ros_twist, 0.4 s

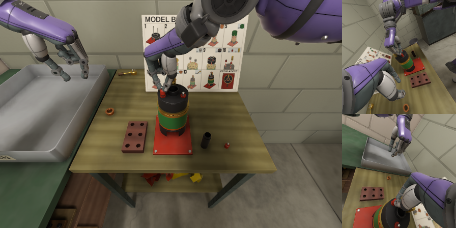R 472 21 199, 1 1 -100, 57 82 1, 0, tips 15 39 124, 16 56 126, 7 45 64, -10 43 57. L 471 224 232, 0 0 -100, -26 97 0, 12, tips 15 -28 124, 15 -66 125, 7 -44 74, -10 -40 66. Base. Head 0 48. Camera 185 0 413, 67 0 -74, 0 -100 0

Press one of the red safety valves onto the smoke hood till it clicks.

right_twist: {linear: {x: -0.002, y: -0.002, z: -0.015}, angular: {x: 0.00, y: 0.00, z: 0.00}}
right_gripper: {position: 0.000}
right_thumb: {thumb_x: 0.000, thumb_y: 0.000, thumb_z: 0.000}
right_index: {index_x: 0.000, index_y: -0.002, index_z: 0.001}
right_middle: {middle_x: 0.000, middle_y: -0.003, middle_z: 0.008}
right_ring: {ring_x: 0.000, ring_y: -0.003, ring_z: 0.003}
left_twist: {linear: {x: 0.000, y: 0.000, z: 0.000}, angular: {x: 0.00, y: 0.00, z: 0.00}}
left_gripper: {position: 0.012}
left_thumb: {thumb_x: 0.000, thumb_y: 0.000, thumb_z: 0.000}
left_index: {index_x: 0.000, index_y: 0.000, index_z: 0.000}
left_middle: {middle_x: 0.000, middle_y: 0.000, middle_z: 0.000}
left_ring: {ring_x: 0.000, ring_y: 0.000, ring_z: 0.000}
cmd_vel: {linear: {x: 0.000, y: 0.000}, angular: {z: 0.000}}
head: {pan: 0.00, tilt: 0.00}
